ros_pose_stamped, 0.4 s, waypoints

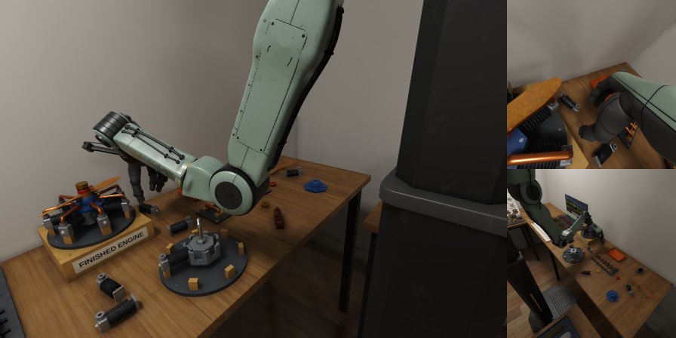R 627 52 111, 8 6 -100, 47 -88 -1, 57, tips 19 18 149, 31 94 150, 8 95 150, -13 48 80. Base. Camera -128 380 475, 63 -68 -38, -75 -66 -5
pose: {position: {x: 0.6274, y: 0.0515, z: 0.1109}, orientation: {x: -0.970, y: -0.240, z: -0.045, w: 0.018}}
gripper: {position: 0.0568}
thumb: {thumb_x: 0.0193, thumb_y: 0.0185, thumb_z: 0.1486}
index: {index_x: 0.0308, index_y: 0.0942, index_z: 0.1498}
middle: {middle_x: 0.0084, middle_y: 0.0945, middle_z: 0.1499}
ring: {ring_x: -0.0135, ring_y: 0.0480, ring_z: 0.0797}
base: {forward: 0.0000, left: 0.0000, turn_left: 0.000}

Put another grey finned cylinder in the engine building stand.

pose: {position: {x: 0.6902, y: 0.0315, z: 0.0661}, orientation: {x: -0.986, y: -0.144, z: -0.083, w: 0.013}}
thumb: {thumb_x: 0.0194, thumb_y: 0.0184, thumb_z: 0.1486}
index: {index_x: 0.0309, index_y: 0.0938, index_z: 0.1498}
middle: {middle_x: 0.0084, middle_y: 0.0946, middle_z: 0.1498}
ring: {ring_x: -0.0135, ring_y: 0.0480, ring_z: 0.0798}
